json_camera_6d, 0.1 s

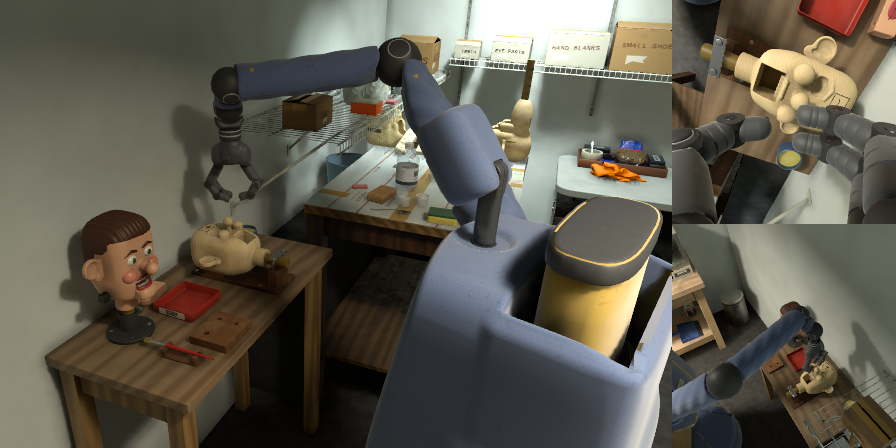R -289 -71 1551, -1 91 41, -100 -3 5, 21, tips 0 -24 158, 15 20 159, -15 20 160. Base. Camera 813, 3 -91 -41
{"arm": {"position": [-0.289, -0.071, 1.551], "rotation": [-0.061, 0.411, -0.910, -0.998, -0.033, 0.052], "gripper": 0.021, "thumb": [0.000, -0.024, 0.158], "index": [0.015, 0.020, 0.159], "middle": [-0.015, 0.020, 0.160]}, "base": [0.000, 0.000, 0.000]}

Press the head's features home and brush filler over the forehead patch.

{"arm": {"position": [-0.285, -0.055, 1.492], "rotation": [0.122, 0.408, -0.905, -0.993, 0.058, -0.107], "gripper": 0.019, "thumb": [0.000, -0.022, 0.159], "index": [0.015, 0.020, 0.160], "middle": [-0.015, 0.020, 0.161]}, "base": [0.000, 0.000, 0.000]}
